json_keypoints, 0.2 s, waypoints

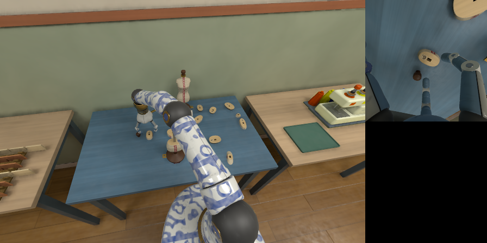R 631 260 60, -1 0 -100, -100 3 1, 116, tips 0 -111 127, 38 21 147, -38 22 147. Base. Camera 17 140 802, 65 -10 -76, -15 -99 0
{"arm": {"points": [632.1, 260.6, 180.1, 699.1, 258.4, 59.5, 562.8, 262.3, 60.7], "thumb": [0.0, -111.4, 126.6], "index": [38.2, 21.4, 147.2], "middle": [-37.6, 21.5, 146.8]}, "base": [0.0, 0.0, 0.000]}

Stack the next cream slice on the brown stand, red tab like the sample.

{"arm": {"points": [631.3, 260.4, 171.0, 699.1, 259.7, 50.9, 563.1, 262.5, 51.2], "thumb": [0.0, -111.2, 126.7], "index": [37.9, 21.3, 147.1], "middle": [-37.6, 21.6, 146.8]}, "base": [0.2, 0.1, 0.000]}
